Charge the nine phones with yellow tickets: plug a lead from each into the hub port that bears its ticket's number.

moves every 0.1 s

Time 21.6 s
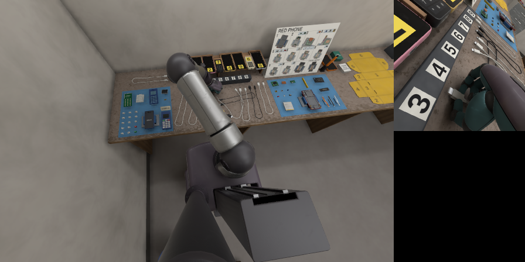C569 R532698405500600500599500510002t518534605i518560607m507543566r490540559l479540553e485583340

hold
R500501499
R500498499m500501498r499501498l500501499
R500492500
R501486502501499501500
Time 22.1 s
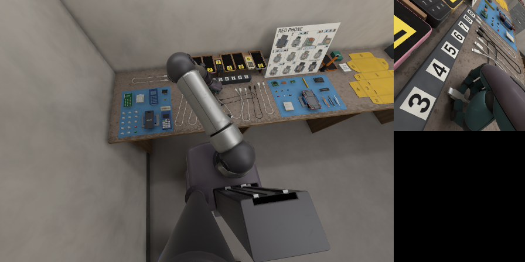C569 R531697405500600500599500510003t518534605i518560608m507544563r490542556l478542551e485583339

R502483504502499500500i503488493m500501500r500502499
R501486506503498500500
R501491505503499500500
hold
R501498501
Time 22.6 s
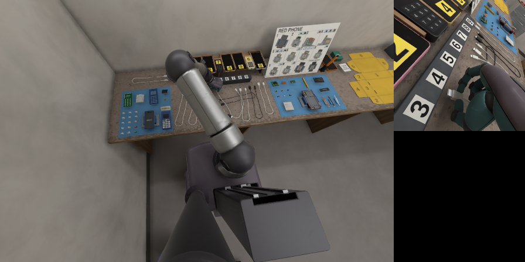C569 R532693407500600503599500512003t517534605i522559608m507545563r490543556l478542551e485580338

hold
hold
hold
hold
R500500500499505495500t502509497i499488492e497509502
R500500500498510490500
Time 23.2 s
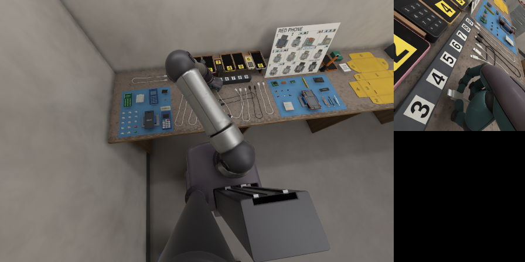C569 R532693407501600503599499511003t517534605i520559608m507545563r490543556l478542551e485580338

R499501500497515486500
R499501499497515485500
R499501499498512489500
hold
hold
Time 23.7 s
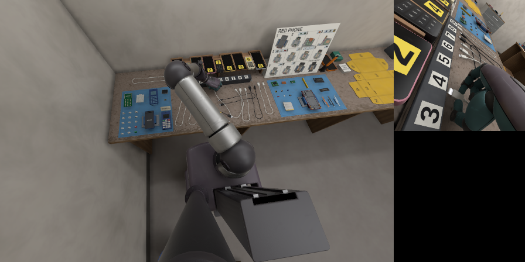C569 R532693407517599498598483494004t518534606i518559608m507545563r490543556l478542551e482591339

hold
hold
hold
R501499499502494502500
R501499499503488504500
R501498499505484505500
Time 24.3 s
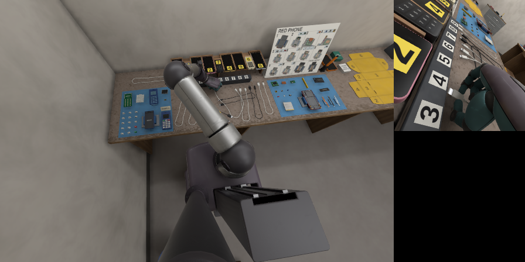C569 R532693407516599500599484498004t518534606i518559608m507545563r490543556l478542551e481590338

R502498500505483505500
R501499500504487504500
hold
hold
hold
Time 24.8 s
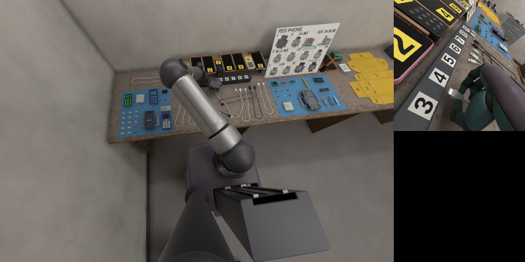C569 R532693407511599507598488513004t518534606i518559608m507545563r490543556l478542551e479585336

R501499499
hold
R501499500499500500500
R500499502
R500499504498500499500
R500499505
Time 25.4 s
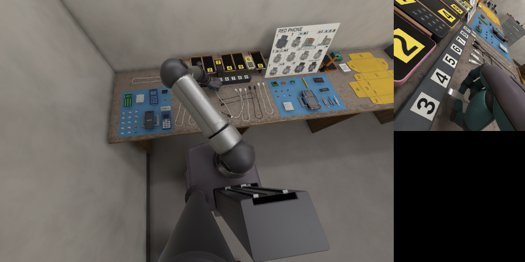C569 R531693408512599506598488513004t518534606i518559608m507545563r490543556l478542551e480585336

hold
R501500503
R501500502
R501500502
R500500503500500499500
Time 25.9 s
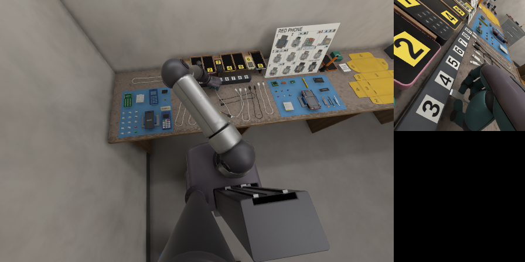C569 R531693410512599505598487513004t518534606i518559608m507545563r490543556l478542551e481586337

R500499504501500498500i503487491
R499499506501500497500
R499499507
R499499507
R499499506
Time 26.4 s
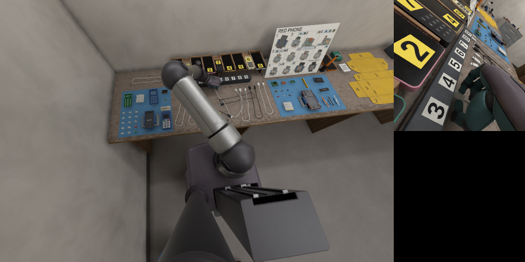C569 R531693412515599505598484513004t517534606i518559608m507545563r490543556l478542551e480589338

hold
hold
hold
hold
hold
hold
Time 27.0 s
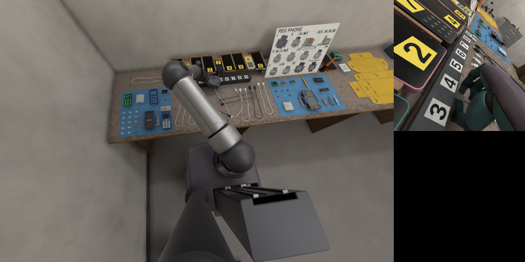C569 R531693412515599506598484513004t516534606i518559608m507545563r490543556l478542551e480589338

R500499499
R501499496
R502499491
R503499488
R503499488
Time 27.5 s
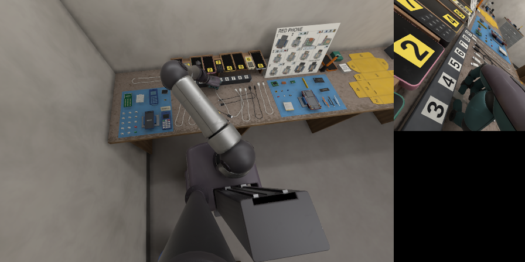C569 R531693410515599506598485513004t519533606i519559607m507545563r490543556l478542551e479588336

hold
R502499493
hold
hold
hold
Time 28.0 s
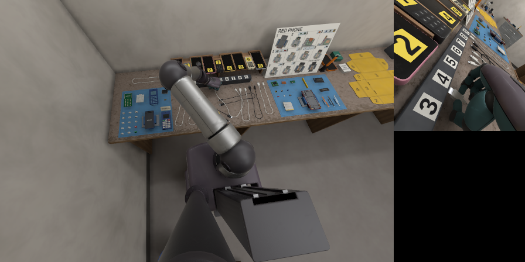C569 R532693409515599506598484513004t519533606i518559607m507545563r490543556l478542551e479587336

hold
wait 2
R501499499498498502500
R501498499496497504500
R502498499495495506500
R502498499495495506500
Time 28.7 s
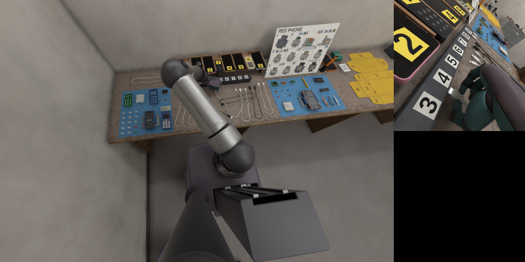C569 R531693408512599503598488516004t519533606i518559607m507545563r490543556l478542551e481585337

R502498501496496504500
R500499502
R501499502499499501500
R500499502
R500499502500500500500
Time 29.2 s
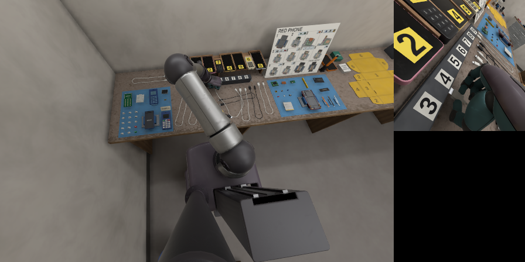C569 R531693409508600500598492520004t519533606i518559607m507545563r490543556l478542551e484583338

R500499502
R500500504500500498500
R500500505
R499500506501500498500
R498499507501500498500
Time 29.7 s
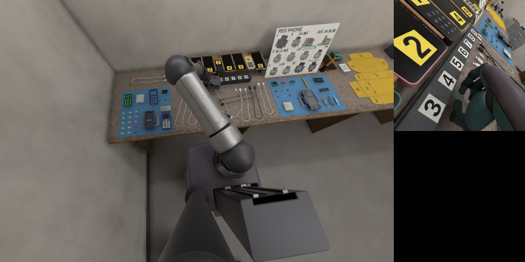C569 R531693411510600499598490520004t518533606i518559607m507545563r490543556l478542551e483585339

R498499507
hold
hold
hold
hold
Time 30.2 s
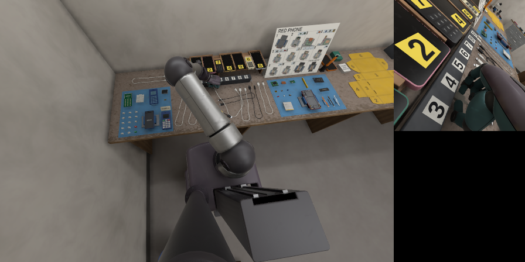C569 R531693412511599500597489520004t517533606i518559607m507545563r490543556l478542551e483586339

hold
R500499501t501508497i502490494
R501500500500500500500t500503499i501496498
Rt500499500i500501500
Rt500497500i499503500
Rt500495501i499503499
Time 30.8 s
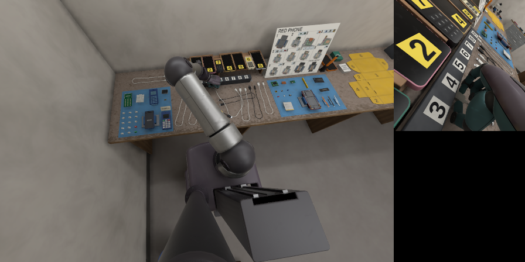C569 R531693412511599500597489520008t517531606i518562608m507545563r490543556l478542551e483586339

R501499498t500496500
R502499493500502503500t500499500i500501500
R503499489500504506500i500502501m500499505r500498504l500498504
R504499485500506509500t501501500m500500506l500499503
R503499485501506510500m500500506r500498506l501498506
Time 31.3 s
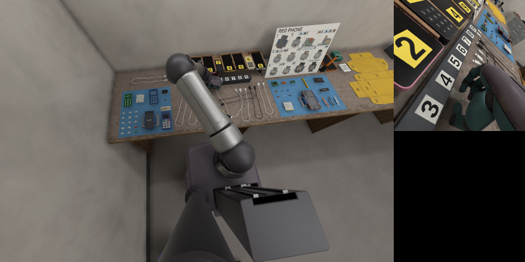C569 R531693409505600500599495516011t517529607i518565608m507545568r490541559l478540554e485583339

R502500488m500500505l501499504
R502499493500503504500m500499505r500500504l501499504
Rr500500502
Rt500505500i500495500r500500503l500500502
Rm500500501
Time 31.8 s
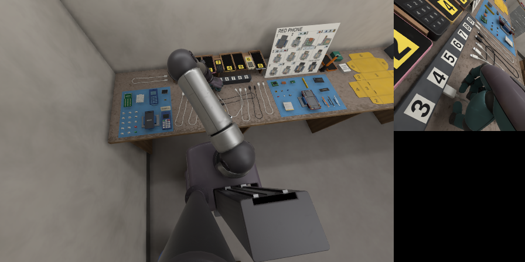C569 R532693406500600500599500512006t517532607i518562608m507544574r490541565l479539559e487580339

Ri500495500
Rt500502500i501495500
Ri501495500
Rt500502500i501495500
Rt500503500i500495500
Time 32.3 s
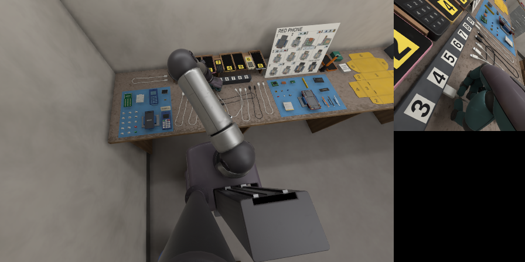C569 R532693407500600499599500512000t517536607i519555608m507544574r490541566l478539560e487580339

Ri500495500
Rt500503500i501495499
Rt500504499i501495498
Rt500505499
Rt500506499i500499499
Rt500504497i500496497
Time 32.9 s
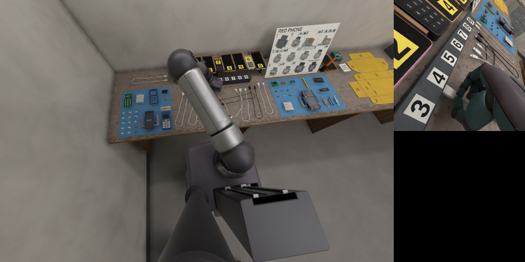C569 R532693407500600499599500512000t518539608i519552609m507544574r490541566l478539560e487580339

Rt501508494i502491494m500500497r500500497l501500498
Rt502513492i503487491l501500497
Rt502513492i503487491m500500497r500500497
R500499500m500500497r500500497l501500497
R500499502m500500497r500500497
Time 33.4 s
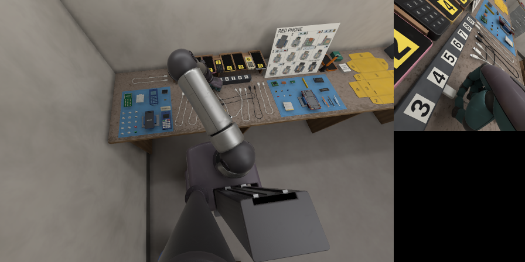C569 R532693406500600499599500512000t518539607i519551608m507544570r490541562l479539556e487580339

R499498505m500500497r500500497l501500498
R499497507m500500497r500500497l500500498
R498496509m500500497l500500498
R499496510m500500497r500501497l500501498
R499497510m500500497
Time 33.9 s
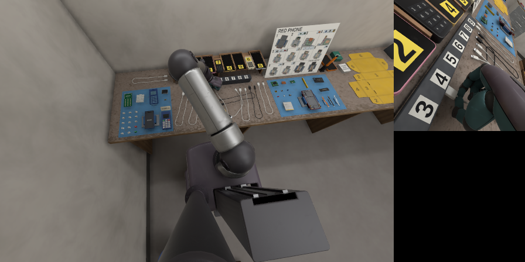C569 R531693408500600499599500512000t518539607i519551608m507544565r490541558l479539553e487581340

R499498510l500501499
R499499509m500501498r499501499l500501499
hold
Rr500501499l500501499
Rr500502499
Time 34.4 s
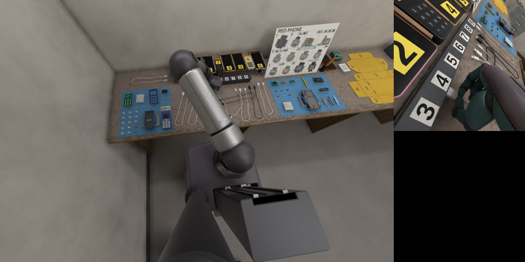C568 R531693409500600499599500512000t517540607i519551608m507545563r490542556l478541551e487581341

hold
hold
R499499502t502510493i503490493m500500501r500500501l500500501
R501499498500500500500t501502497i501500497m499501503r500498503l501499503
R501499497t500492500i499511499m499500506r500497508l501498507
Rt500488500i498514500m500499506r500498505l500499505
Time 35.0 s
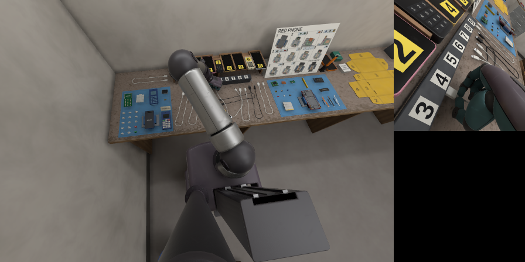C569 R531693408500600499599500512000t517539606i519553607m506545565r490542558l479541553e487581340

R501499498t500488501i498514501l500499503
R501498497t500494500m500500502r500500502l500500502
R501494497i500502500m500499505
R502489497500499500500i500499500r500500502l500500502
R509483496501496500500i500498500r500500502
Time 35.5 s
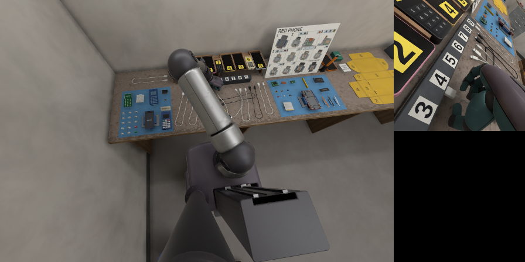C569 R531692407501600499599500512013t517527606i517567608m506543573r490540564l478539559e487580339

R518479495501493501500l501500501
R534482494501489501500
R548488494500486501500
R557493494500483500500
R561496494500483500500
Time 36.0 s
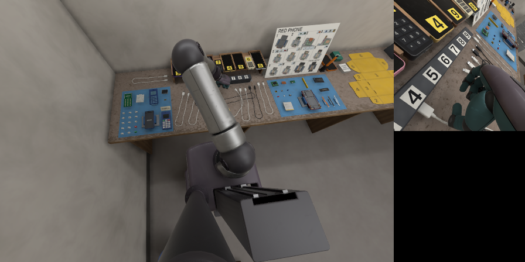C569 R545686406500600500596500527013t517527606i517566608m506543574r490540566l479539560e493571339

R562497495500483500500
R561500494500484500500
R554504495501486500500
R545509495501490500500
R532512496
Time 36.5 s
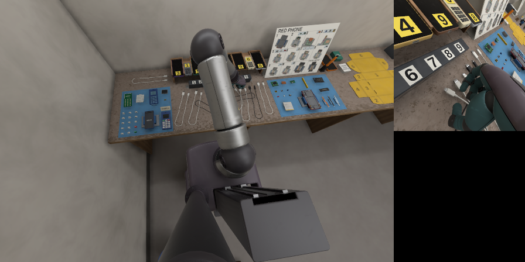C569 R567687404500600500588500547013t517527606i517566608m506543574r490540566l479539560e507568343

R521513497
R512510498
hold
hold
hold
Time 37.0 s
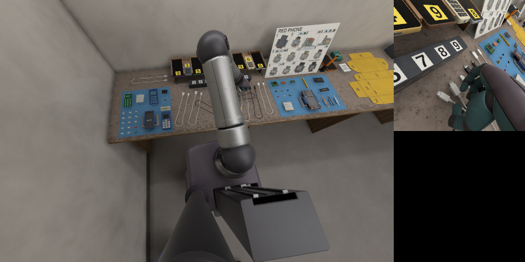C569 R573690403500600500588500548013t517527606i517566608m506543574r490540566l479539560e511571346

hold
R496505503500502500500
R492511507500504500500
R491516508
R494516506
R498513502
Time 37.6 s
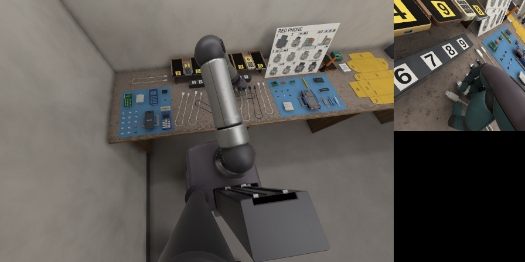C569 R570694406500600500589500545013t517527606i517566608m506543574r490540566l479539560e509576348

hold
R497504499
R494502498
R492502496
R491501496
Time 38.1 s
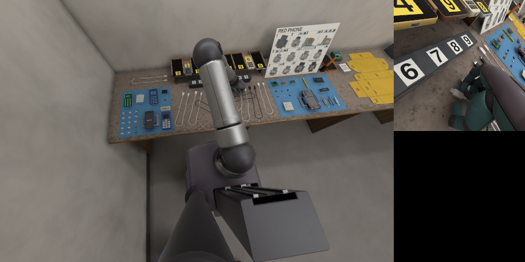C569 R569697406500600500589500545013t517527606i517566608m506543574r490540566l479539560e507578348

R490501496
R491502496
R494501496
hold
hold
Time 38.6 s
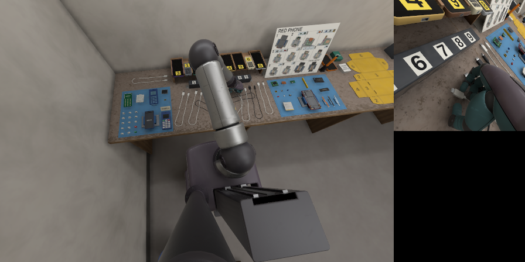C569 R565697404500600500589500545013t517527606i517566608m506543574r490540566l479539560e504578347

hold
hold
R501502499500498500500
R501505499500496500500t500505500i501495500
hold
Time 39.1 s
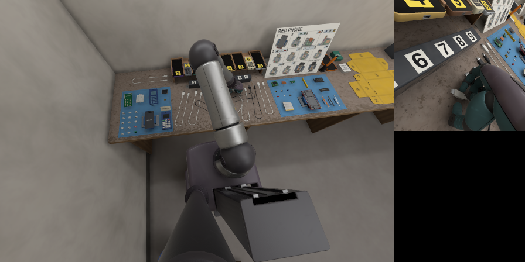C569 R566698404500600500588500547009t517530606i518564607m506543574r490540566l479539560e504578347

Ri500495500
Rt500502500i500496500
Ri500496501
Rt500502500i500496501
Rt500503500i500496501
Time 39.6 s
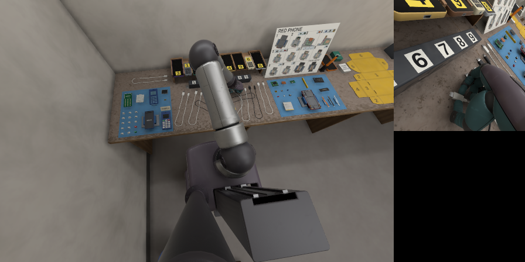C569 R566698405500600500588500548003t517533606i518559608m507543574r490540566l479539560e504579347

R499503498t500501500i500500501
Rt501502498i501497498m500500499l500500499
Rt501506497i501494497m500500497r500500497l500500497
Rt501508496i502491496
Ri501492497m500500497r500500497l501500497
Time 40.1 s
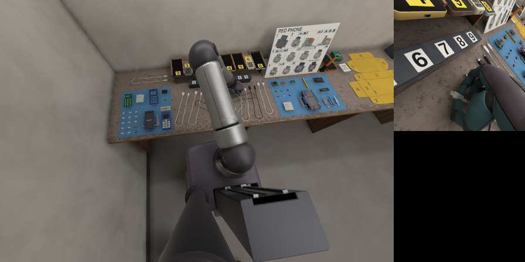C569 R566698404500600500588500548001t518535605i519558607m507543571r490540563l479539557e504579347

Rt500508497m500500497r500500497l501501498
Ri501491497m500500497l501501498
Rm500500497r500500497l500500498
Ri502491496m500500497l500500498
Rm500500497r500501497l500500498
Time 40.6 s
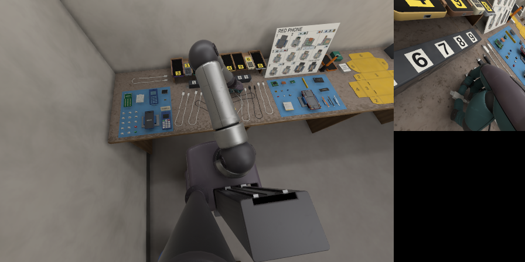C569 R566698405500600500588500548000t518535606i519558607m507543566r490540559l479540554e504579347

R499500499
R499495499m500501497l500501498
R500485500499501500500r499501498
R501472500500503500500e507476491
R500458502500507500500
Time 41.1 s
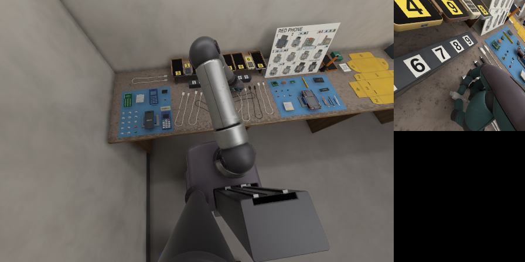C569 R566693404500600500588500547001t518535606i519558608m507544563r490542556l478541551e505575346

R499448506500511500500
R496450518501517500500
R493463535502522501500
R490480545502523501500
R488493545502520501500
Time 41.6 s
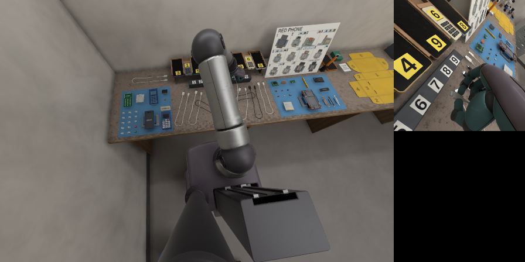C569 R563677416500600502597500523001t518535606i519558608m507544563r490542556l478541551e507568343

R487500536502514501500
R487503524
R490503514501504500500
hold
R497501503
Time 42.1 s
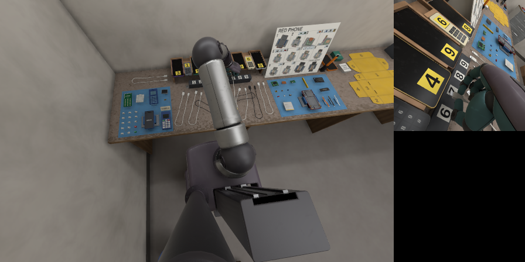C569 R559678424500600503599500513001t518535606i519558608m507544563r490542556l478541551e507576347

hold
hold
hold
R501500500500501497500
R501500501499503494500
R500500502499505492500
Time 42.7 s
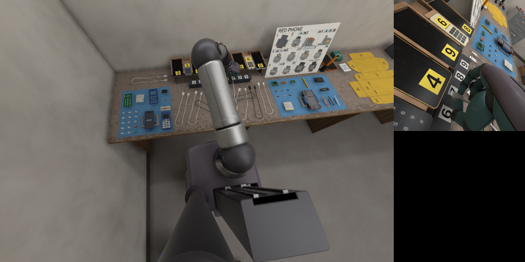C569 R559679425502600503599497512001t518535606i519558608m507544563r490542556l478541551e506578348

R499500502498506491500
R499500502499506491500
R499500502499505491500
R500499502499504493500
R500499502t502507497i501491494m500501500r500501500
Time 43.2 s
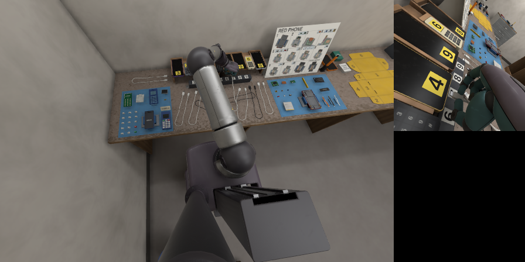C569 R559679426514599500599486504001t518535606i519558608m507544563r490542556l478541551e502586349

R500499503
hold
R500500502
R500499502
R500499502
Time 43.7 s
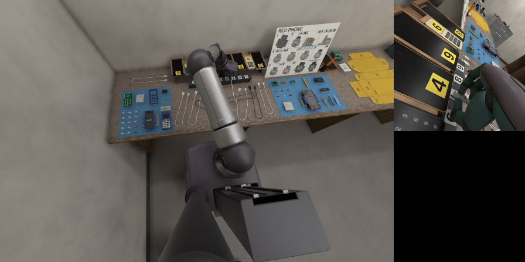C569 R559679427516599500599484503001t519535606i519557607m507545563r490542556l478541551e502588349

R500499502
R500499503501500499500
R500499503
R500499503
hold
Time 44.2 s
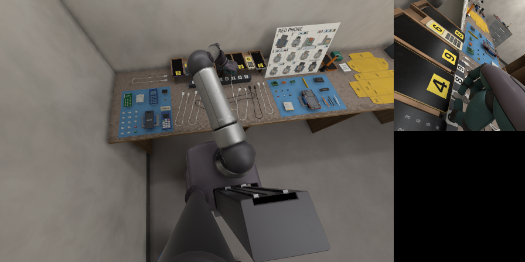C569 R559679428517599500599483503001t518535606i519557607m507545563r490543556l478541551e502589350

hold
hold
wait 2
R501500499
R502499496
R502499491
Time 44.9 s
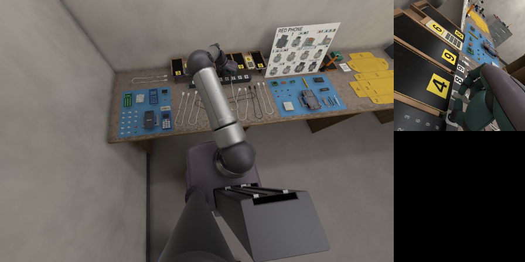C569 R559679428517599501598483503001t519535606i519557607m507545563r490543556l478541551e502588350

R502499487
R502499488
R502499492
hold
hold
hold
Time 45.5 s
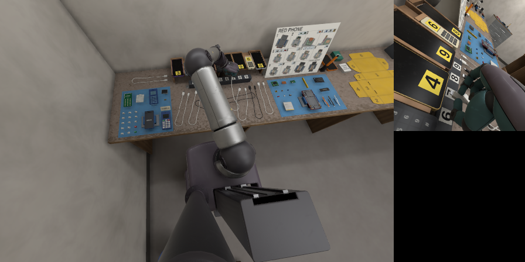C569 R559679424517599500598483503001t519535606i519557607m507545563r490543556l478541551e500586348

hold
hold
R501500499499496500500
R501500500498492500500
R501500500498488501500
R501499500498488501500t499507497
